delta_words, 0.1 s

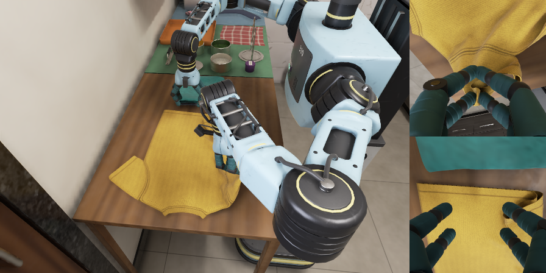R -68 571 730, 0 100 0, 99 0 -10, 59, tips 19 -38 131, 19 37 131, -19 37 131, -19 -37 131. L 68 546 406, 20 97 -11, 47 0 88, 0, tips 18 3 131, 19 -6 133, -19 -8 130, -19 7 129. Base. Camera 658, -1 72 69, 100 2 0

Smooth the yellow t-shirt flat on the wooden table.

R right 27 up 2 near 6 tipaway 0 open 1t500500500i500501500m500501500r500499500 L right 0t500473481i500542465m500536473r500465474 B500500500
